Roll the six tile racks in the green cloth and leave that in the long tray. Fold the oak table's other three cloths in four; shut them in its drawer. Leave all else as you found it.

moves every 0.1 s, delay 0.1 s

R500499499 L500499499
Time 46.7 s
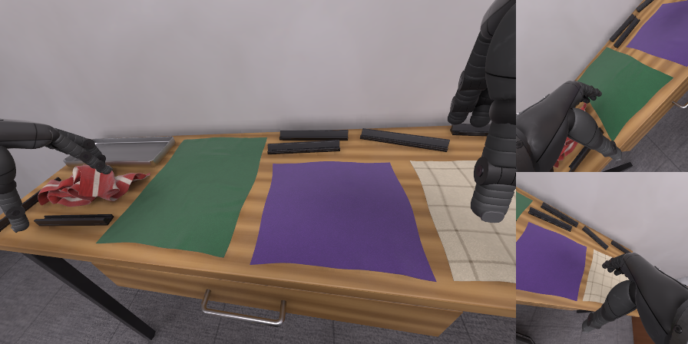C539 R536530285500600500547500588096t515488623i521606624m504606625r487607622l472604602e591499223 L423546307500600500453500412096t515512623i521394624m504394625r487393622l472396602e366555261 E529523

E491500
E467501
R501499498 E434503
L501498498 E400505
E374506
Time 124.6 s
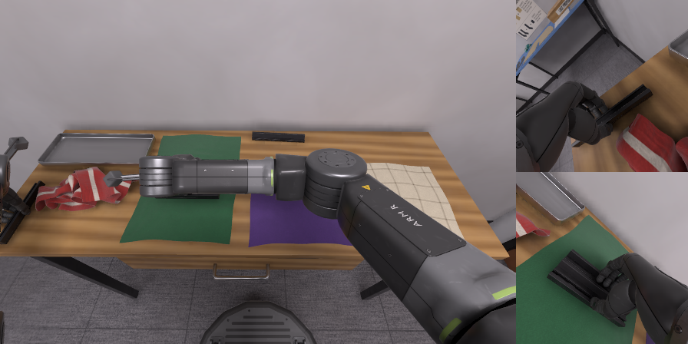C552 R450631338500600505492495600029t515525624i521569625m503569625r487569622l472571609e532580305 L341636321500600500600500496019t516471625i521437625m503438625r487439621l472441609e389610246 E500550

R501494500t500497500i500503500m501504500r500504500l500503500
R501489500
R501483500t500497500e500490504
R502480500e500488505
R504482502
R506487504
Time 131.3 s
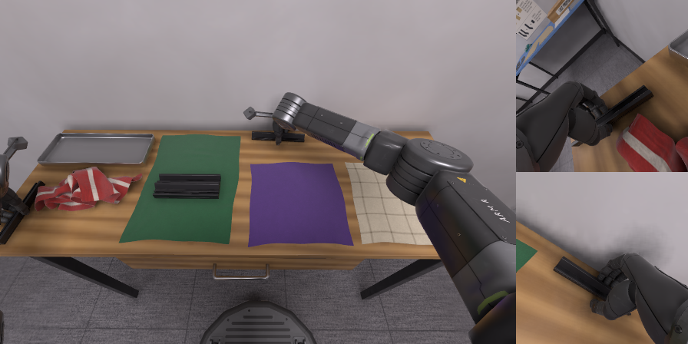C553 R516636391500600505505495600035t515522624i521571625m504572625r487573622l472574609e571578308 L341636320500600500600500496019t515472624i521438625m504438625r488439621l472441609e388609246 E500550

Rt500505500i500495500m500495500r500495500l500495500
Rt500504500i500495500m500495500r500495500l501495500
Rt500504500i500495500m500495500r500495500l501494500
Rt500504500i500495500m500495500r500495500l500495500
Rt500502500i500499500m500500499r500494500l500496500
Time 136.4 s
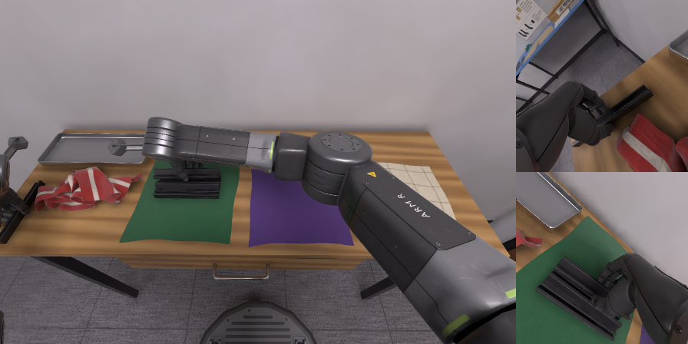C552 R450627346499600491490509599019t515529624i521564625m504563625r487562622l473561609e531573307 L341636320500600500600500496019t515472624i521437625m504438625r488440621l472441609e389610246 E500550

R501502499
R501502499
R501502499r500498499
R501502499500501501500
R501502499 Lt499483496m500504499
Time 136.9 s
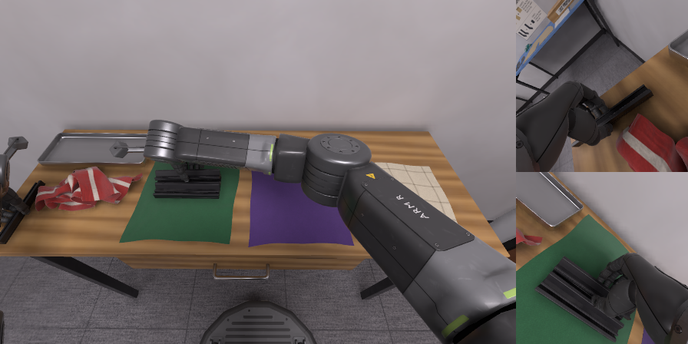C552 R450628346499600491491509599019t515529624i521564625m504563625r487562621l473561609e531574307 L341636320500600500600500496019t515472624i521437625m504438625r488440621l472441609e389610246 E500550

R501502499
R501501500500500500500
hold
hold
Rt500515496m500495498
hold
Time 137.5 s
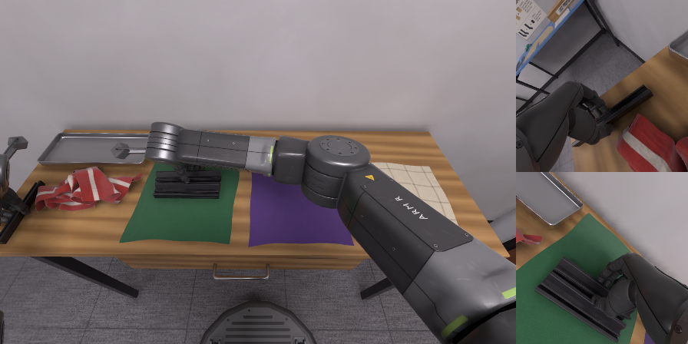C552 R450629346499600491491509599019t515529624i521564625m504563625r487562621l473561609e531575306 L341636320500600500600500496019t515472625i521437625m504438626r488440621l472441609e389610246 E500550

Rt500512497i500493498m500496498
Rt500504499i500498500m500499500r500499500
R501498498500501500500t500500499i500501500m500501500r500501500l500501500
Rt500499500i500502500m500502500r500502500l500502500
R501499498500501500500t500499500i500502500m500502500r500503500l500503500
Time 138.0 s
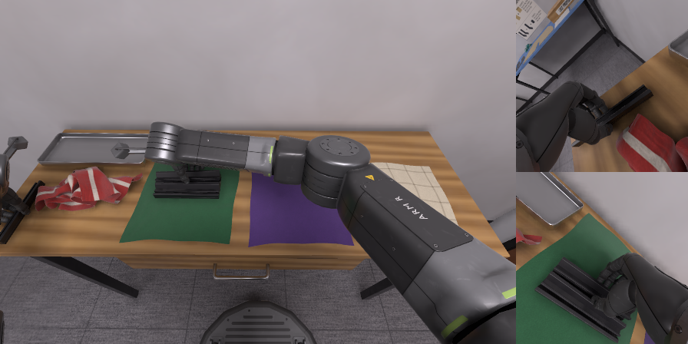C552 R450629346499600491492509599022t515527624i521565625m504564625r487563621l473561609e531575306 L341636320500600500600500496019t515472625i521437625m504438626r488440621l472441609e389610246 E500550

R501499499500501500500t500498500i500503500m500503500r500503500l500503500
Ri500502500m500503500r500504500l500504500
Rl500504500
Rr500502500l500506500
Rl500505500
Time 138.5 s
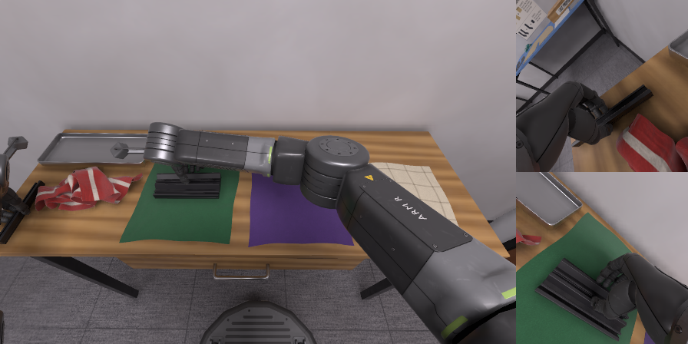C552 R450629346499600491493509599027t515525624i521568625m504568625r487568621l472567609e531575306 L341636320500600500600500496019t515472625i521437625m504438626r488440621l472441609e389610246 E500550

hold
hold
R501494499 L500495499
R501490499500500499500 L500490499
R502484499e498488503 L499483499
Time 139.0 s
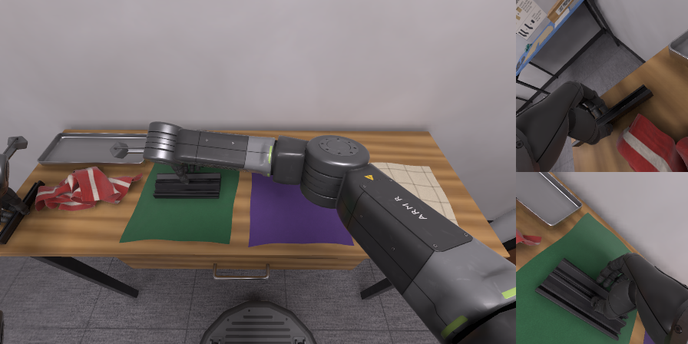C552 R450628346499600491493509599028t515525624i521568625m504568625r487568621l472571609e531574307 L341635320500600500600500496019t515472625i521437625m504437626r488440621l472441609e388609246 E500550

R503481498500499499500 L500480499
R506480497501499499500 L501478499500501500500t500483495i500508498m500506498
R510481497501498499500 L504478499500502500500
R521483496502498499500 L508477499500505500500
R533484496503497500500 L513476500500509500500
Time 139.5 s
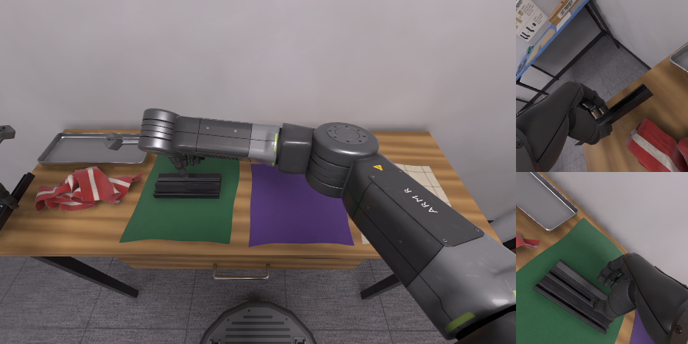C552 R454619345501600492491508599028t515525624i521568625m504568625r487568621l472571609e535569309 L342626320500600500600500493019t515471625i521437626m504437626r488441621l472441609e386607247 E500550

R545485495504496500500 L518476500500513500500
R554485494503496501500e556496508 L522476500500515500500
R559487493503496501500e561495504 L525479499500516500500
R561489493503496501500e563495500 L526481500500518500500
R560492494502495500500e561497495 L527485500500518500500
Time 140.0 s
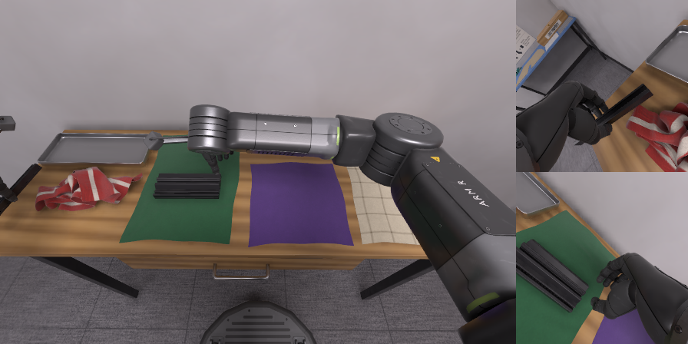C552 R478613343500600499484501599028t515525624i521568625m504568625r487568621l472571609e562568312 L352616321500600500595500469019t515471625i521437626m504437626r488441621l472441609e384606244 E500550

R557494495501495500500e558497491 L527489500500518500500
R552495496501496500500e554498487 L527493500500517500500
R548498496500496500500e548497485 L528497501500517500500
R545499496500496500500 L529498501500516499500
R544500496500496500500 L530499502500516499500t501483495i499509497m501507497
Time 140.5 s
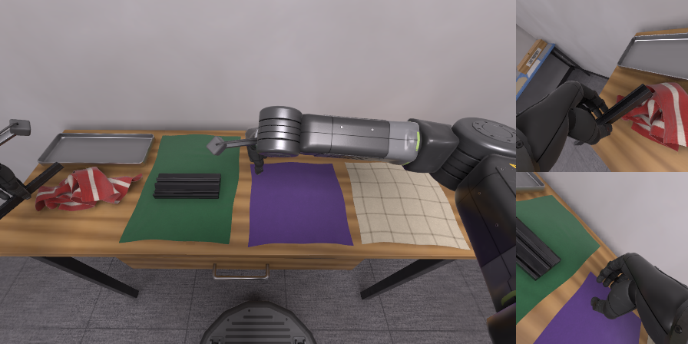C552 R502612341500600500477500597028t515525624i521568625m504568625r487568621l472571609e588567306 L364613321500600500582500443019t515471625i521437626m504437626r488441621l472441609e384607241 E500550

R544499496500496500500 L532499502500517500500
R543499497499496500500 L533499503500518500500
R542499497499496500500 L535499503500518500500
R541500497500496500500e536493474 L536499503500518499500
R541500497500496500500 L538499504500519499500
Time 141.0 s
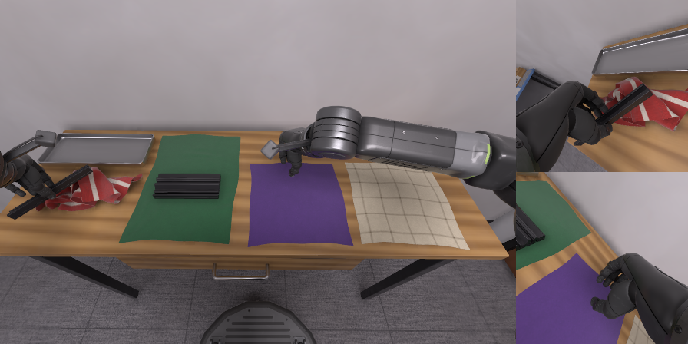C552 R520612340499600500471500596028t515525624i521568625m504568625r487568621l472571609e603566297 L378613323499600500565500424019t515471625i521437625m504437626r488441621l472441609e385608239 E500550

R540499497500497500500 L538499504500519500500e500500500
R533499498500497500500 L533498503501516500500e499499501
R524499498 L525498502500512500500e499500501
R513500499 L514499501500507499500
hold
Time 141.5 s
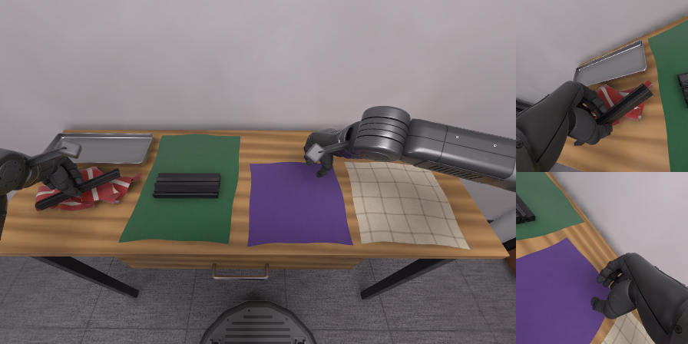C552 R536611339499600500467499594028t515525624i521568625m504568625r487568621l472571609e618563284 L393613324500600500542500409019t515471625i521437625m504437626r488441621l472441609e385609240 E500550

hold
Lt501483495m500507497r499500500
hold
hold
L511499502502504502500
L524500505504508504500
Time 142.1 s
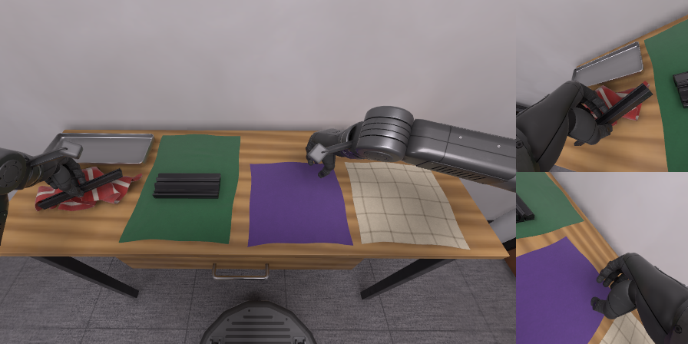C552 R536612339500600500467500594028t515525624i521568625m504568625r487568621l472571609e618563284 L394613324500600500542500409019t515471625i521437625m504437626r487441621l472441609e386609240 E500550

L539502508507513506500
L547504509508516507500
L551505509509516507500
L549505509509515506500
L545505508508513505500
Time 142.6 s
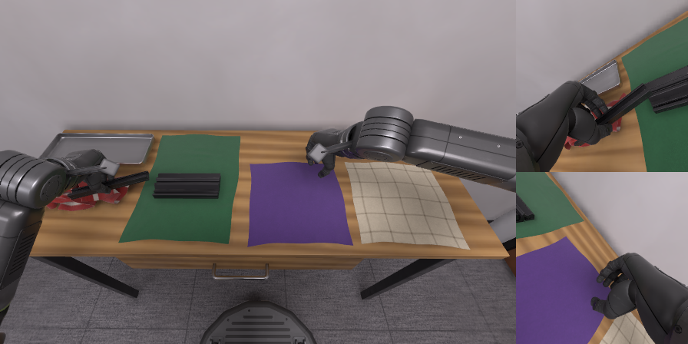C552 R536612339500600500467500594028t515525624i521568625m504568625r487568621l472571609e618563284 L413615329491599513520514403019t515471625i521437625m504437626r487441621l472441609e390613241 E500550

L542506507508512504500
L538507505507509503500
L535508504506507502500
L532508503506505501500
L531508503506505501500
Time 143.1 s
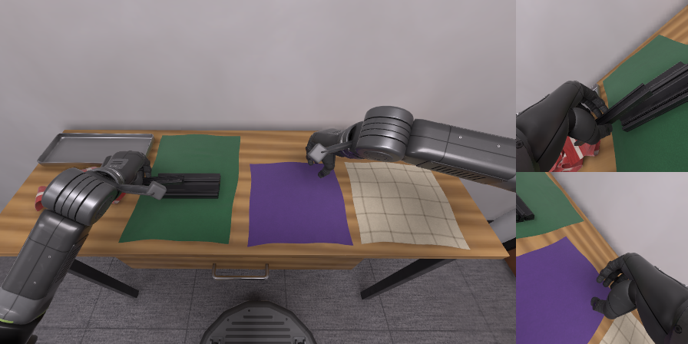C552 R536612339500600500467500594028t515525624i521568625m504568625r487568621l472571609e618563284 L431618333488596526503526404019t515471625i521437625m504437626r487441621l472441609e397618243 E500550

L529510502506505501500
L526511502505504500500
L523512501505503499500
L521511501504503499500
L516510500503502499500
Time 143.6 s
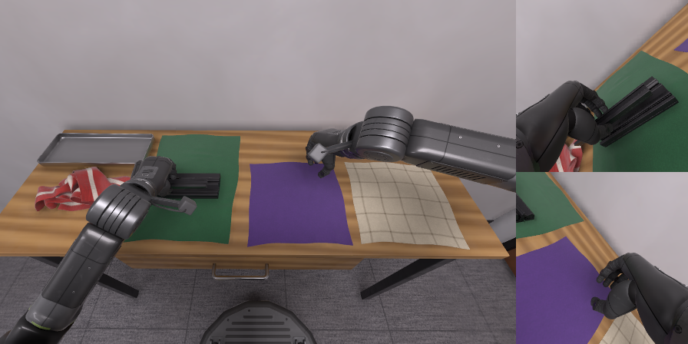C552 R536612339500600500467500594028t515525624i521568625m504568625r487568621l472571609e618563284 L443623334489593534497534406019t515471625i521437625m504437626r487441621l472441609e403622241 E500550

L510507500502501499500
L504504500
hold
hold
hold
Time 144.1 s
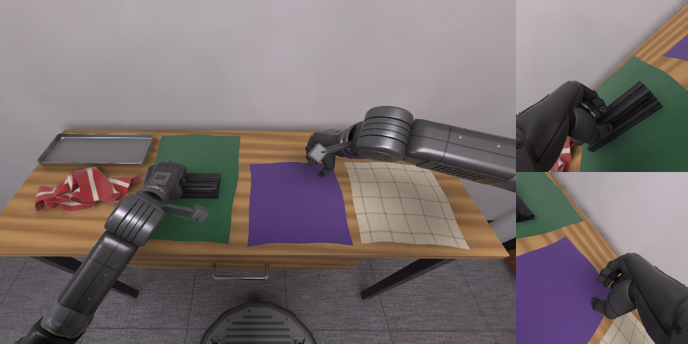C552 R536612339500600500467500594028t515525624i521568625m504568625r487568621l472571609e618563284 L448626334491592537495537407019t515471625i521437625m504437626r487441621l472441609e406624239 E500550

Lm500508496r500499501
hold
L499500500
hold
Lr500501500
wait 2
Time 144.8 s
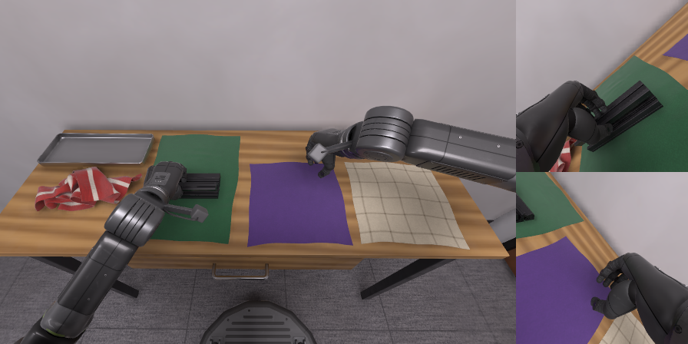C552 R536612339500600500467500594028t515525624i521568625m504568625r487568621l472571609e618563284 L448626334491592537495537407019t515471625i521437625m503438625r487441621l472441609e405624238 E500550

hold
L499500500
L499502500
L500503500
L500504500
L500504500
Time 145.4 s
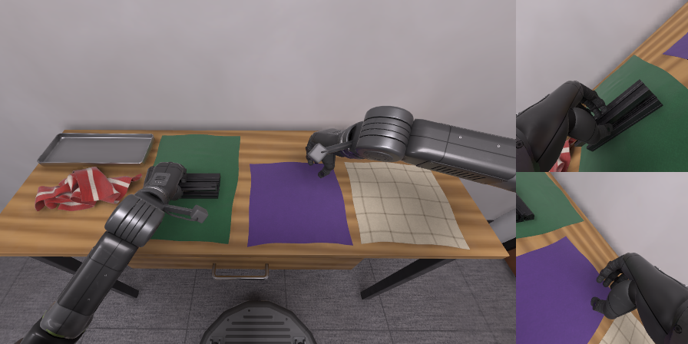C552 R536612339500600500467500594028t515525624i521568625m504568625r487568621l472571609e618563284 L448627334491592537495537407019t515471625i521437625m503438625r487441621l472441609e405624238 E500550

L500504500
L500503500
L500503500
L500502500
L500501500
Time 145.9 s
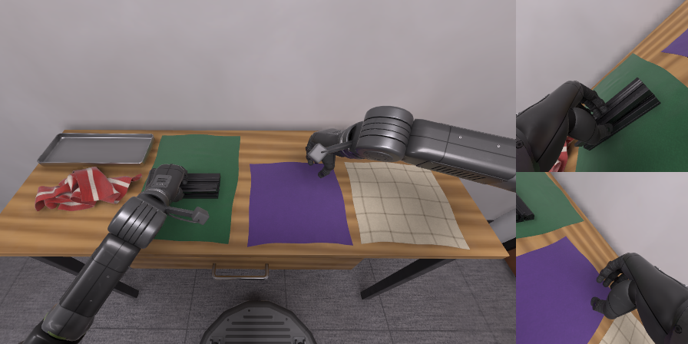C552 R536612339500600500467500594028t515525624i521568625m504568625r487568621l472571609e618563284 L448629335491592537496537407019t515471625i521437625m503438625r487441621l472441609e406624237 E500550

hold
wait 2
Lt500491498i500505499m501504499
Lt501500500i500501500m500501500
Lt500501500i500499500m500499500r500499500l500499500
Lt500501500i500498500m500498500r500498500l500498500
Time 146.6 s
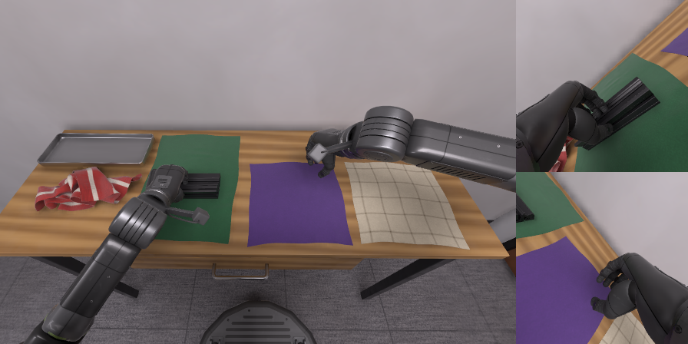C552 R536612339500600500467500594028t515525624i521568625m504568625r487568621l472571609e618563284 L448630335491592537496537407020t515472625i521436626m504437626r487441621l472441609e406624237 E500550

Lt500501500i500498500m500497500r500497500l500497500
Lt500502500i500497500m500497500r500496500l500496500
Lm500496500r500494500l500494500
Lr500494500l500492500
Lt500500499l500493500
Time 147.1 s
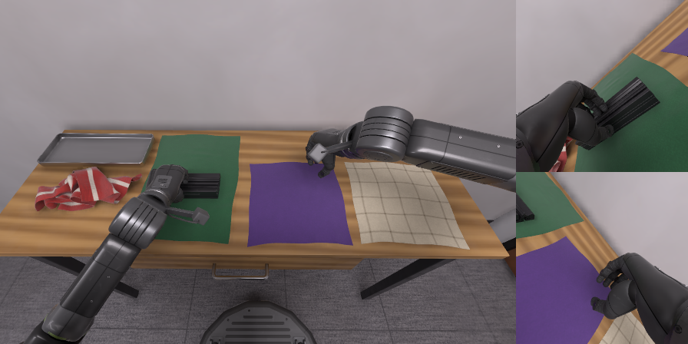C552 R536612339500600500467500594028t515525624i521568625m504568625r487568621l472571609e618563284 L448629335491592537495537407027t515475625i521433626m503432626r487435621l472435609e406624237 E500550

Lr500498500
hold
Lm500501499
Lt499499500
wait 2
L499497499500500497500
L499493499499501494500
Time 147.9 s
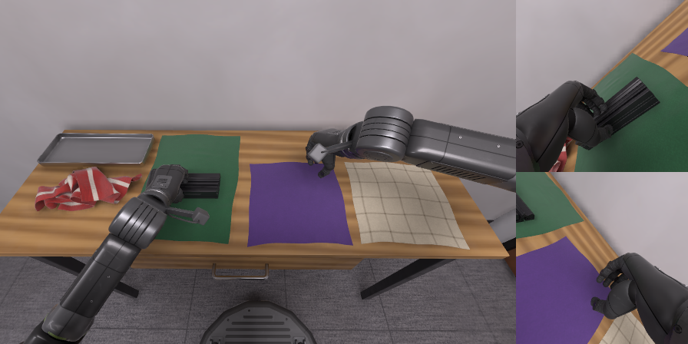C552 R536612339500600500467500594028t515525624i521568625m504568625r487568621l472571609e618563284 L448629335492592537496537407026t515474624i521432626m504433625r487432621l472430609e405624237 E500550

L498488499498501491500
L498485499497502490500
R500499500 L498483499495502491500
L499482500494502492500e490492517
L502480502492503494500
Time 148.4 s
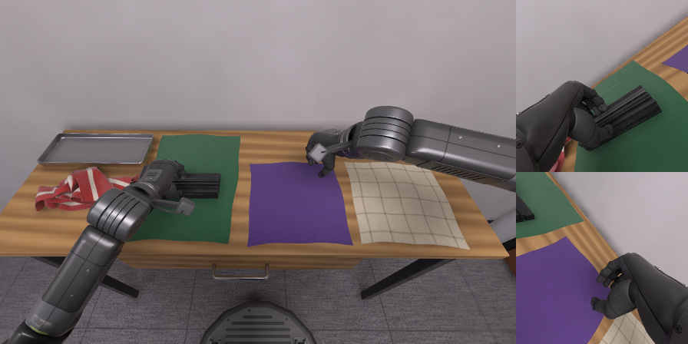C552 R536611339500600500467500594028t515525624i521568625m504568625r487568621l472571609e618563284 L448623334507595532498532405026t515474624i521432626m504433625r487432621l472430609e402621240 E500550

L507481504491504495500
L513480506489507497500
L519480507488509499500
L525478508487512502500
L529479508486513503500
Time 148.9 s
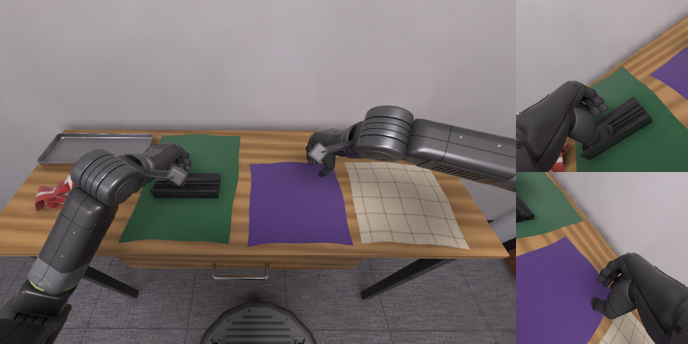C552 R536611339500600500467500594028t515525624i521568625m504568625r487568621l472571609e618563284 L455614336513598513488514402026t515474624i521432626m504433625r487432621l472430609e403617260 E500550

L527481507488512504500
L520486506491509504500
L511491503495506503500
hold
hold
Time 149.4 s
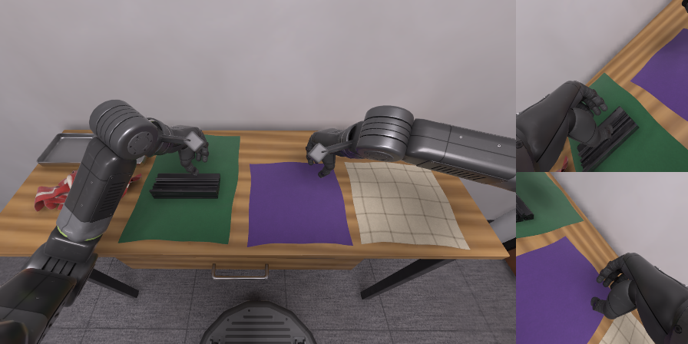C553 R536612339500600500467500594028t515525624i521568625m504568625r487568621l472571609e617563284 L463608338508600498474500403026t515474624i521432626m504433625r487432621l472430609e409611275 E500550

L500499499500500499500
L500499499
R500499499
B499503500
B498513500
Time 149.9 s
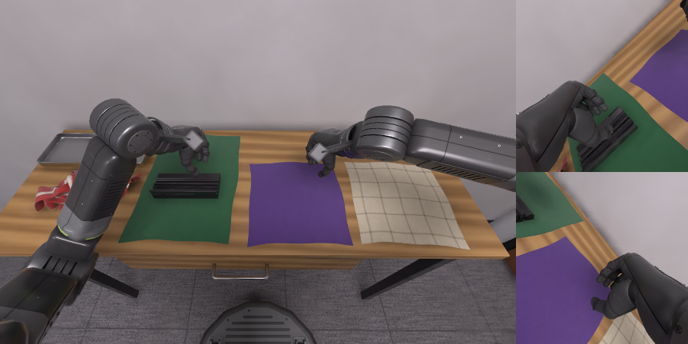C553 R536612339499600500467500594028t515525624i521568625m504568625r487568621l472571609e617563284 L463608338509600497474500404026t515474624i521432626m504433625r487432621l472430609e409611276 E500550

B496527499
B494540499
B491551499
B490558499
B490561499
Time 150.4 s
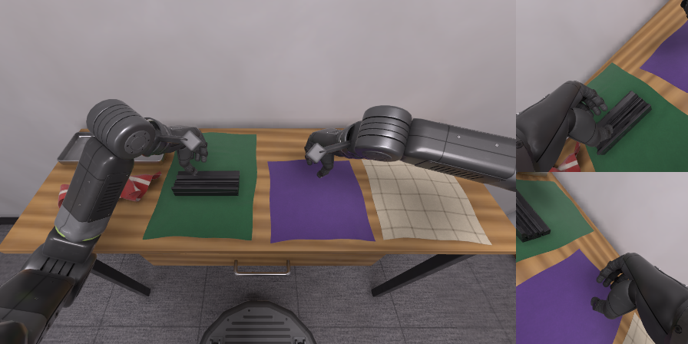C553 R535611339500600500467500594028t515525624i521568625m504568625r487568621l472571609e617563284 L462608338509600498474500403026t515474624i521432626m504433625r487432621l472430609e408611275 E500550

B491560499
B491555499
B492547499
B494536499
B497523499
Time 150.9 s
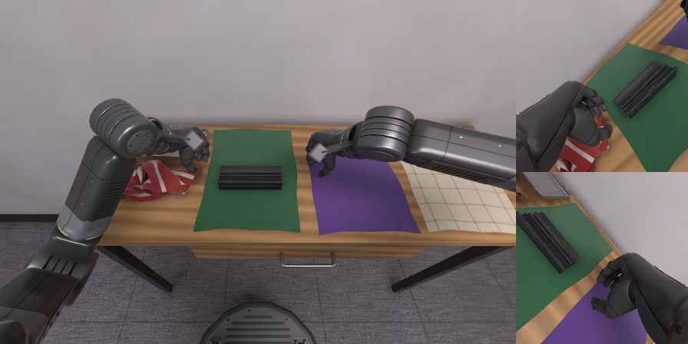C552 R537611339500600500467500594028t515525624i521568625m504568625r487568621l472571609e621563284 L464608338509600498474500404026t515474624i521432626m504433625r487432621l472430609e412611276 E500550

hold
hold
hold
hold
hold
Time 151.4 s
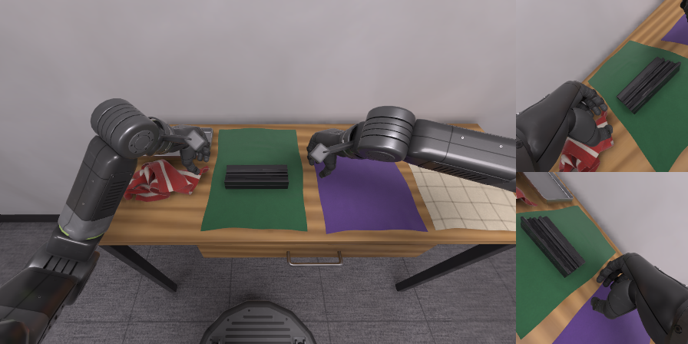C553 R536612339499600500467500594028t515525624i521568625m504568625r487568621l472571609e617563284 L463608338509600498474500404026t515474624i521432626m504433625r487432621l472430609e408611276 E500550

hold
hold
hold
hold
R494503491500501501500t500496500i500504500m500504500r500504500l500504500 L505504492500500501500t500504500i500496499m500496500r500496500l500496500
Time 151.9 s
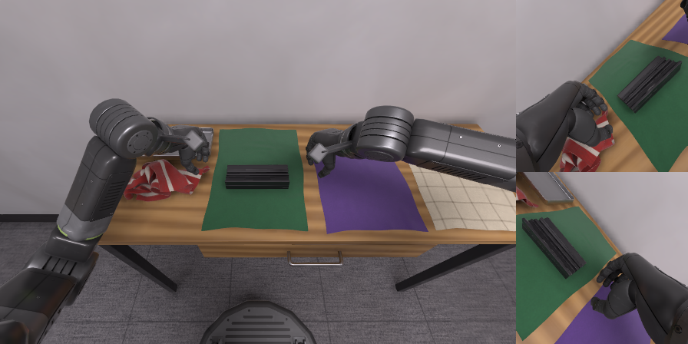C552 R536611339500600500467500594028t515525624i521568625m504568625r487568621l472571609e618563284 L463608338509600498474500404026t515474624i521432626m504433625r487432621l472430609e409611276 E500550

R486508482499502501500t500495500i500506500m500505500r500505500l500505500 L509510483t500506500i500494499m500494500r500494500l500495500
R477514470498504502500 L515517472499500502500i500495500
R473517465497505502500i500502500r500502500 L519521467499500503500
R474519465497504502500 L519523467
R478520471498503502500 L516524472499500502500
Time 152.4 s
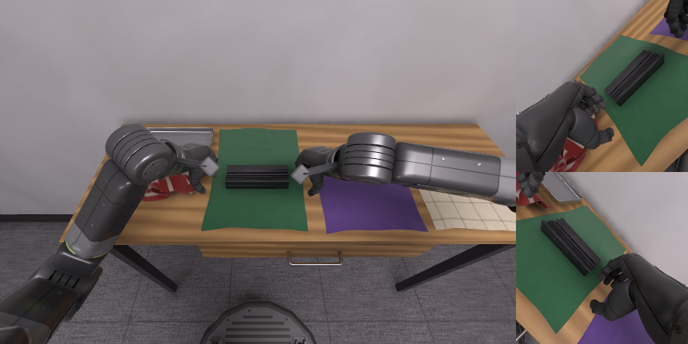C552 R527618326497600497472502596037t515521624i521573625m504573625r487573621l472576609e613569287 L470616326505600497474498403038t515480624i521427625m503427625r487426621l472425609e411617269 E500550

R484519478499502501500 L511523480
R488519484 L508522486
R492519489e494510502 L506521490
R494519492 L504521492
R496518494 L503521493
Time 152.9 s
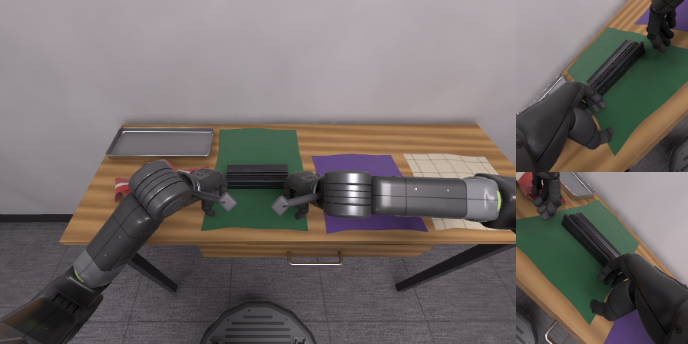C552 R521628319496600496474502597038t515521624i521573625m504573625r487574621l472576609e609576289 L474627319504600496474497403038t515480624i521427625m503427625r487426621l472425609e411621261 E500550

R497517494 L502520495
R498514496 L502515497
R499510498 L501511498
R499505500
R500502500
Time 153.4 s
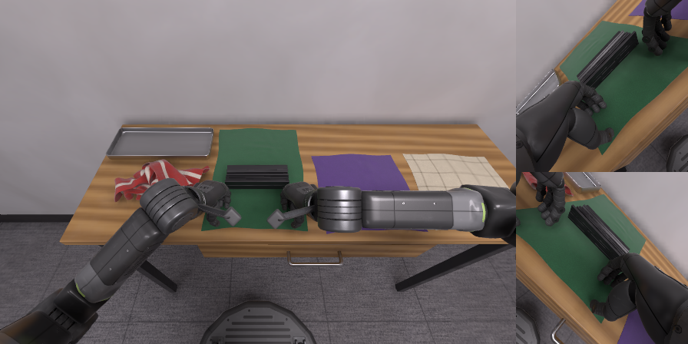C552 R520634317496600496474503597038t515521624i521573625m504573625r487574621l472576609e608580288 L475634318504600496474497403038t515480624i521427625m503427625r487426621l472425609e410622256 E500550

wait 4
R499499500
hold
hold
R499500500
hold
hold
L500500500
R500501499 L500502500
R500502499 L500503499
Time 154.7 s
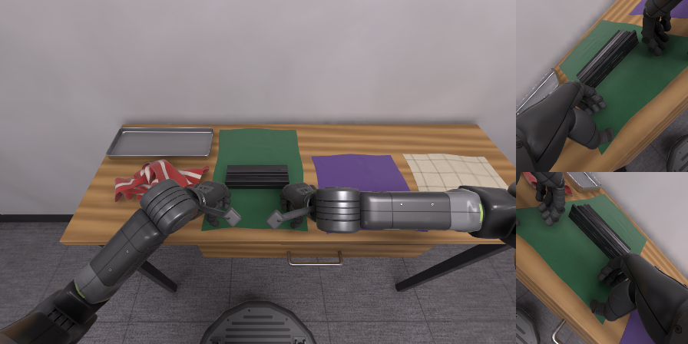C552 R520635317496600496474502597038t515521624i521573625m504573625r487574621l472576609e608580288 L475634318504600496474497403038t515480624i521427625m503427625r487426621l472425609e410622256 E500550

R500503500 L500503499
R500503500 L500503500
R499503500 L500503500
R499503499 L500503500
R499503499m500501501 L500504499
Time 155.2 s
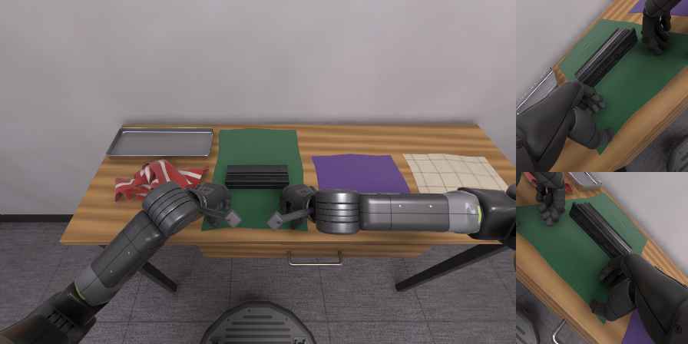C552 R520636318496600497474502597037t515521624i521573625m504572625r487574621l472576609e607581288 L475636318505600496474497403038t515480624i521427625m504427625r487426621l472425609e410623255 E500550

R500503499 Lm501500501
hold
Rm500502501
Lm500499501
hold
Ri500501500 Lm500498502
Rm500503502
Rt500502500i500498500m500500501r500497500l500498500 Lt500498500i500502500m500501501r500502500l500503500
R500503500t500504500i500496500m500497501r500495500l500496500 L500503500t500496500i500505500m500504500r500504500l500505500
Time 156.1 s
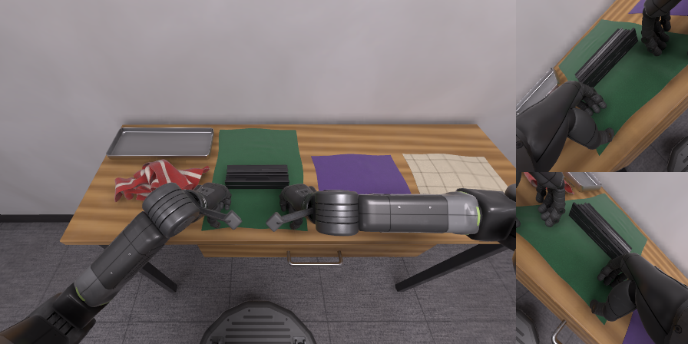C552 R520636318496600497474501597037t515521624i521573625m504572625r487573621l472575609e607581288 L475636318505600497474499403037t515479624i521427625m504428625r487427621l472425609e410623255 E500550

R499503501i500496500l500496500 L500503501r500504500l500505500
R499503502t500504500i500495500m500496500r500495500l500495500 L500503502t500496500i500505500m500504500r500504500l500505500
R499502502i500495500m500496500r500495500l500495500 L500503502i500505500m500503501r500504500l500505500
R500502502t500503500i500496500m500497501r500495500l500495500 L500503502t500497500i500505500m500503501r500504500l500505500
R500503502t500503500i500495500m500497501r500495500l500494500 L500503502t500497500i500505500m500503501r500504500l500506500
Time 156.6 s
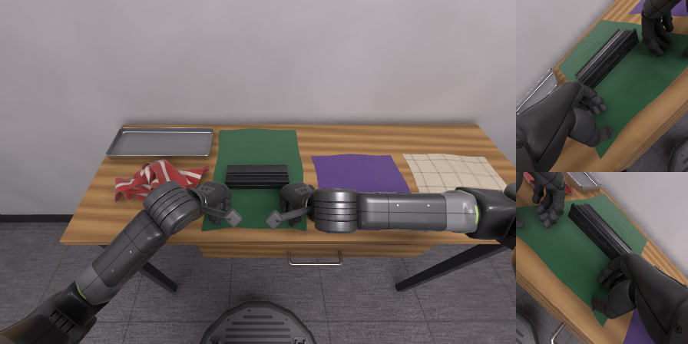C552 R519636319495600497474502596026t515526624i521567625m504566625r487565621l472568609e607581288 L475636319505600497474498403025t515474624i521434625m504434625r487433621l472434609e410623255 E500550

R500503502t500503500i500495500m500496501r500495500l500494500 L500503502t500497501i500505500m500504501r500504500l501506500
R500503502t500503500i500495500m500496500r500495500l500494500 L500503502t500496501i500505500m500504501r500504500l501506500
R500503502t500503500i500495500m500496500r500495500l500494500 L500503502t500496500i500506500m500504501r500504500l500506500
R500503502t500504501i500495500m500496501r500495500l501494500 L500503502t500494500i500506500m500504501r500504500l500505500
R500502501t500504500i500495500m500496501r500495500l501494500 L500503502t500493499i500506499m500504500r500504500l500506500
